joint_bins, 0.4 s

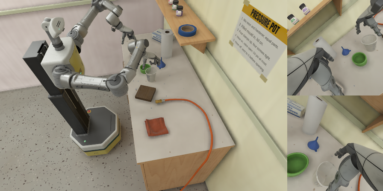R joints 85 45 -61 92 -116 78 -127, 672 -37 149, 1 0 -100, 98 20 1, 104, tips 9 -10 133, 25 112 135, 7 113 136, -11 43 72. L joints 99 78 -72 121 -99 78 -113, 530 201 222, 0 0 -100, -100 0 0, 74, tips 9 10 133, 16 -112 134, 7 -47 80, -11 -43 71. Torso joints 684. Camera 572 -1055 984, 1 65 -76, 99 -10 -7

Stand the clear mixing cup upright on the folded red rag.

122 127 125 130 123 122 129 255 128 128 128 128 128 128 128 128 128 128 128 128 128 128 128 128 128 128 128 181 128 128 128 128 128 128 128 128 128 128 128 128 128
